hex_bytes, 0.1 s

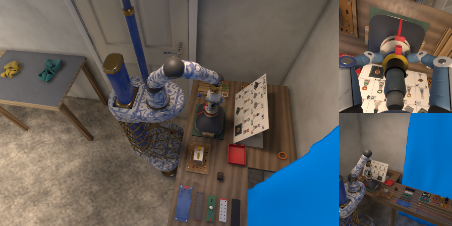R 183 1153 780, -2 100 0, 46 1 89, 54, tips 0 -35 138, 30 17 137, -30 17 137. Base. Camera 1366, -7 84 53, 100 8 0

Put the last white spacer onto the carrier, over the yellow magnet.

8008007DC8008008009BF8008008008008008007F480C7FF800800800
